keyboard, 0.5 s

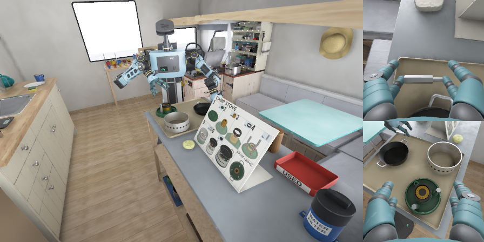R -183 447 1237, 54 74 -40, -60 1 -80, 112, tips 19 -66 131, 19 66 131, -19 65 131, -19 -65 131. L 243 572 1085, 29 82 -49, -87 1 -50, 95, tips 19 55 131, 19 -56 131, -19 -46 132, -19 48 132. Base. Camera 637, -3 51 86, 100 6 0

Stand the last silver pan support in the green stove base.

R> d14 r29 w12 k3 q12 l5 L> a28 r19 w14 k1 e21 l2 x1
